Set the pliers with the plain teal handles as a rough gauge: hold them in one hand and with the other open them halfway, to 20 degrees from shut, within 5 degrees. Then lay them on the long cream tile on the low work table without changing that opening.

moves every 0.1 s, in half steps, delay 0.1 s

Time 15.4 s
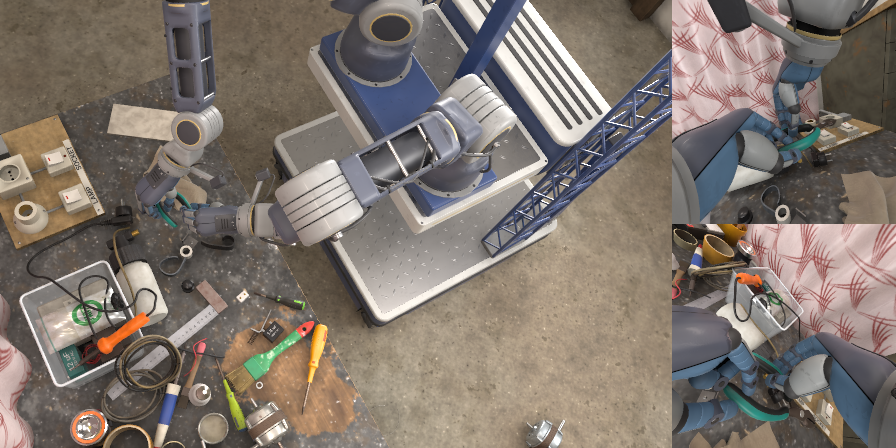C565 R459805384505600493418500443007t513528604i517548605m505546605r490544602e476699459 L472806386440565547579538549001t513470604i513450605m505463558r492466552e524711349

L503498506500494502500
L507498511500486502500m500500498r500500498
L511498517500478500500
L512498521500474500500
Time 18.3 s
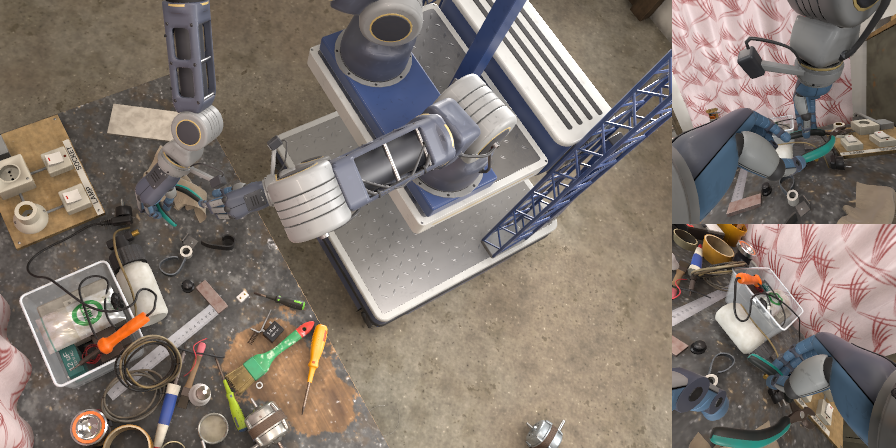C565 R459805384505600493418500443007t512527604i517547605m503546605r490544602e476699459 L484798388427564523556539573015t513480604i513441605m506464562r492466555e522714351

R498500520500496500500 L525470440500484500500
R495500540500490500500 L518476447500484502500
R493502558502484500500 L514482457500488502500
R492504572502480500500 L509486465500490500500
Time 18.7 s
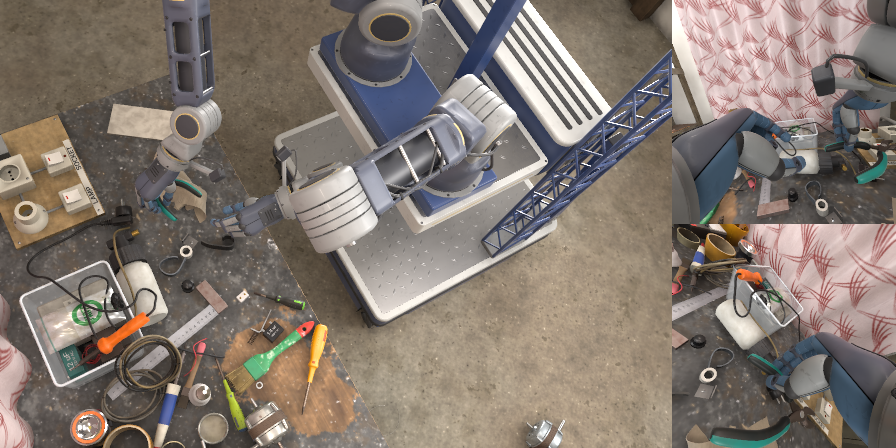C565 R458805388505600493420500440007t512527604i517547605m504546605r490544602e476699463 L489792375425564515548539579015t513480604i513441605m506464562r492466555e529707345

R489504587502478500500 L506492480
R486506597502474500500 L502498494
R485506601502472500500
R485506603502474500500
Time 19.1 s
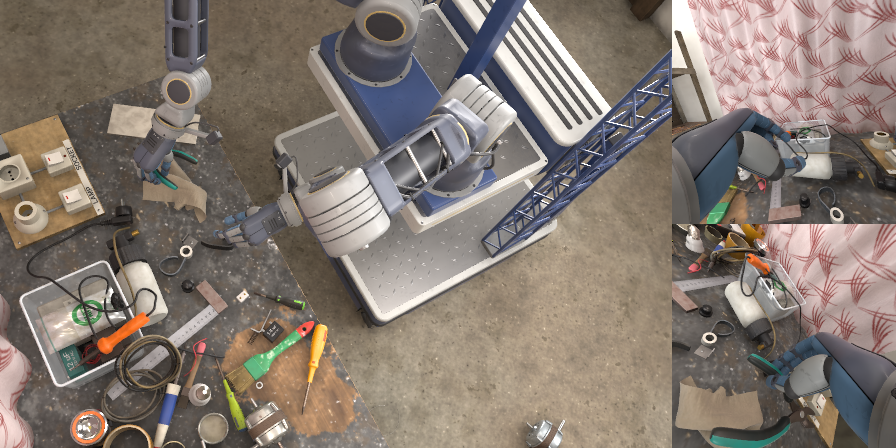C565 R456807406506600495431501428007t512527604i517547605m504546605r490544602e479697479 L490791370424564511545539581015t513480604i513441605m506464562r492466555e532704343

R485506603502474500500
R487508601502472500500 L502498500
R488518597502472500500
R488532591502474500500
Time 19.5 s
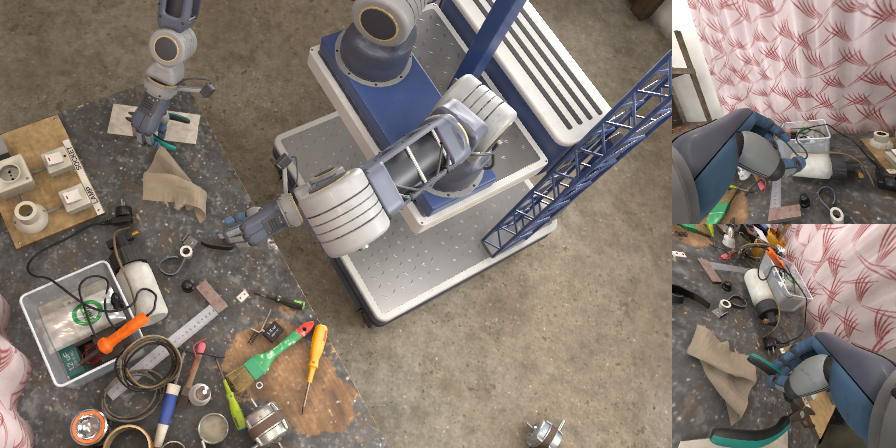C565 R453809428507600498447502415007t512527604i517547605m504546605r490544602e484698496 L490791370424564511545539581015t513480604i513441605m506464562r492466555e532704343

R492548572502476500500
R494556552502480500500
R495560532502484500500 L500498500
R499556516500490500500
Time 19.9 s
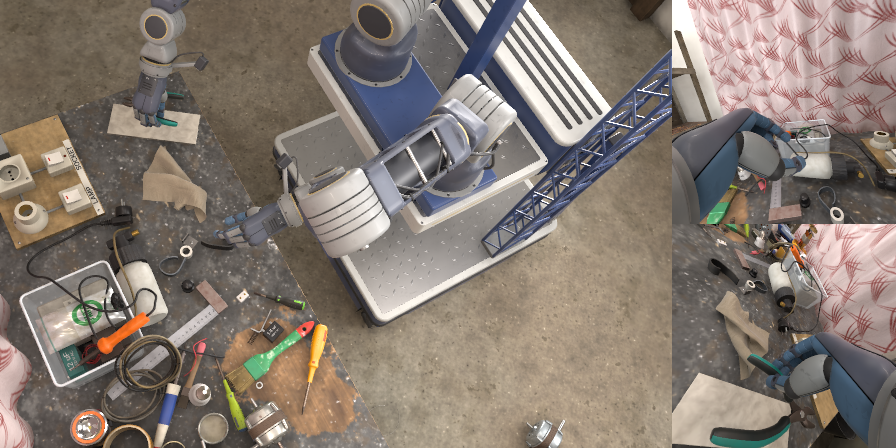C565 R451819444507600500463502407007t512527604i517547605m504546605r490544602e486708507 L490791370424564511545539581015t513480604i513441605m506464562r492466555e532704343

R502548504
R502538502
R500520500
Rt504536481
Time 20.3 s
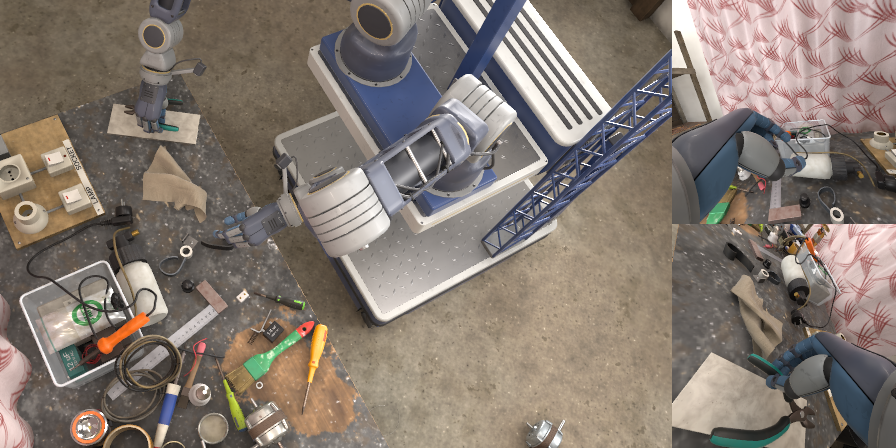C565 R450830446507600500467502405007t512527604i517547605m504546605r490544602e484718509 L490791370424564511545539581015t513480604i513441605m506464562r492466555e532704343

hold
hold
hold
R500512500502500500500
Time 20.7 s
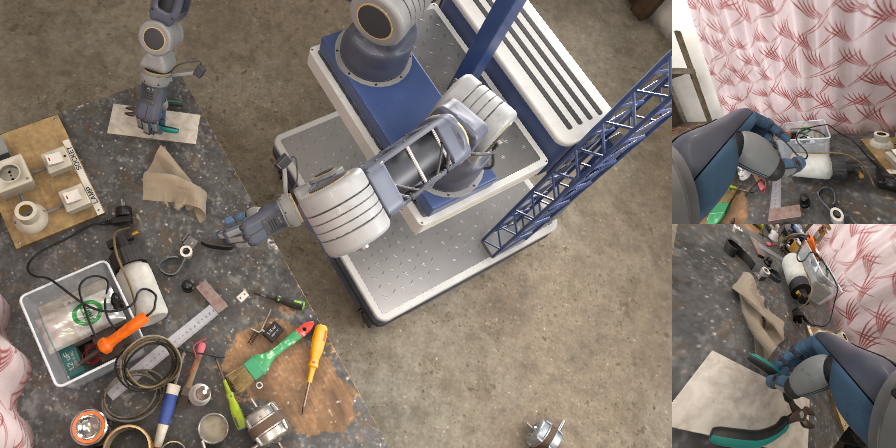C565 R450831446507600500467502406007t512527604i517547605m504546604r490544602e484719509 L490791370424564511545539581015t513480604i513441605m506464562r492466555e532704343

R500526500504500500500
R502532500
R502528500502500498500
R500522502
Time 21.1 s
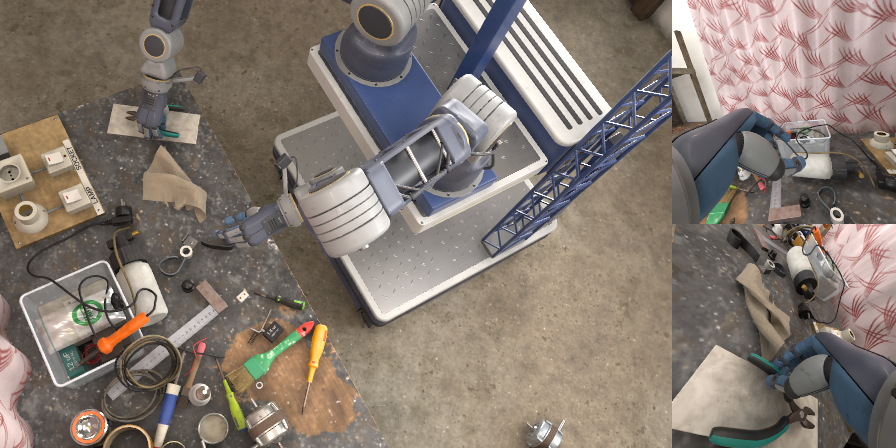C565 R450837446507600502467504406007t512527605i517547605m504546604r490544602e483723507 L490791370424564511545539581015t513480604i513441605m506464562r492466555e532704343

R500514500
hold
hold
hold
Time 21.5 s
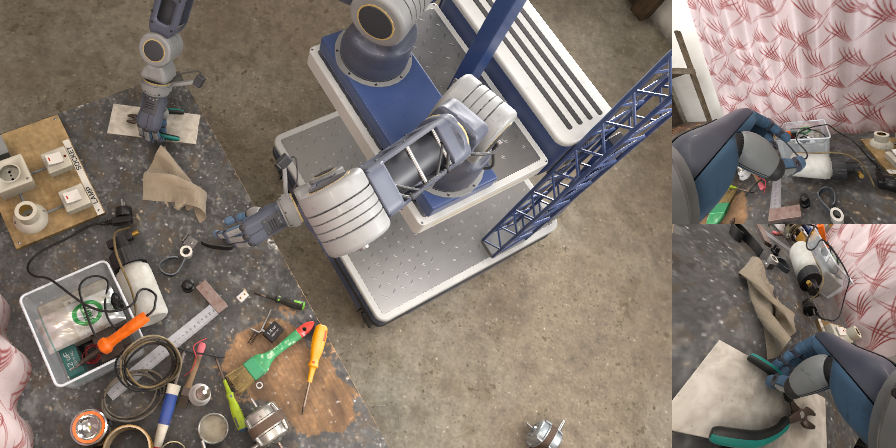C565 R450840446508600502467505406007t513527605i517547605m504546604r490544602e482726507 L490791370424564511545539581015t513480604i513441605m506464562r492466555e532704343

R500500500t502528488i499484492m500493497r500497498
Rt500510497i500494498m500498499r500499500
Rt500499500i499501500m500501500r500501500
Rt500497500i497504500m500503500r500503500
R502498502t500496499i499505500m500505500r500504500
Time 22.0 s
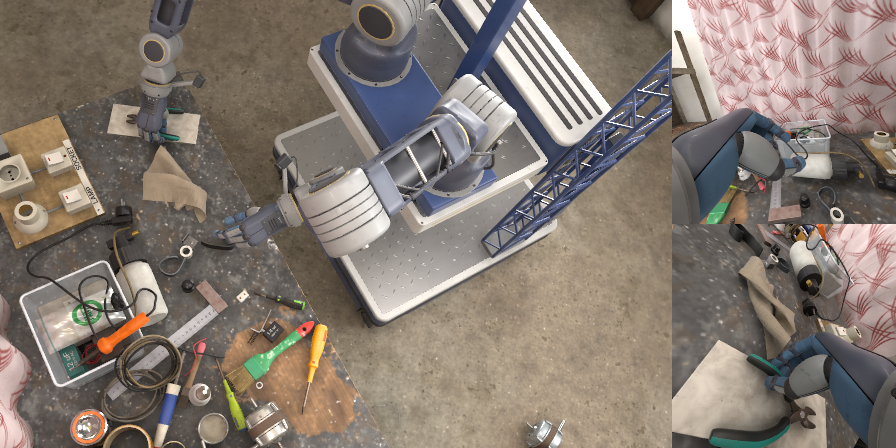C565 R450840446508600502467505406010t512525605i518548605m503547605r490544602e482726506 L490791370424564511545539581015t513480604i513441605m506464562r492466555e532704343

Rt500492499i500512500m500511500r500513500
Rt500494499i500510500r501510500
Rt500497500i500506500r500508500
Rr500505500
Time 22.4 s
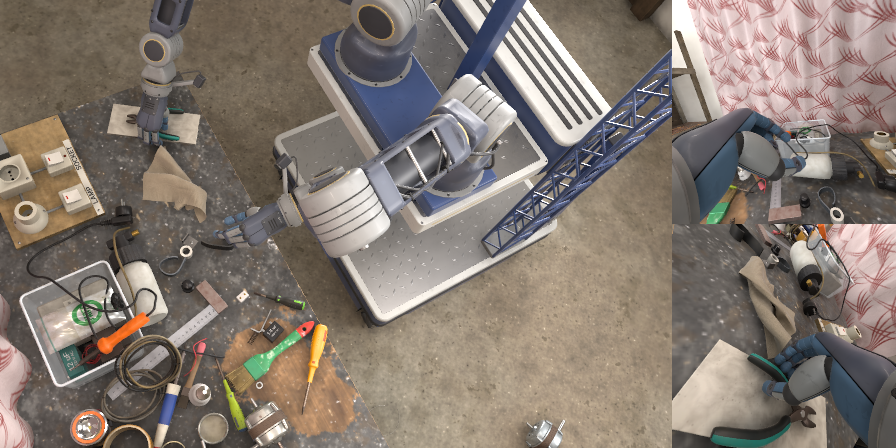C565 R450840446508600502467505406027t512518604i518559605m503557605r490555602e482726507 L490791370424564511545539581015t513480604i513441605m506464562r492466555e532704343

Rt500501501
R500496500
R500480500t500501500
R502458500500500502500
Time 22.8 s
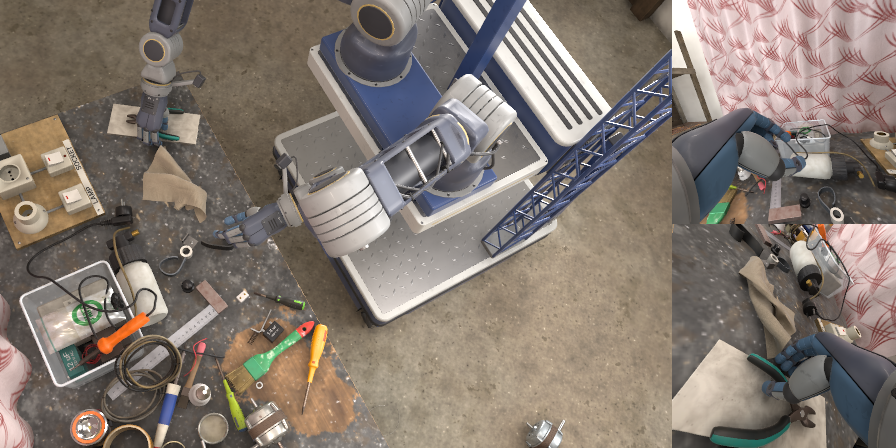C565 R450839446508600502467505406027t512519605i518559605m503558605r490559602e482726507 L490791370424564511545539581015t513480604i513441605m506464562r492466555e532704343

R504438500499500508500
R510428501497500514500
R526424504496500524500
R542428507495500532500
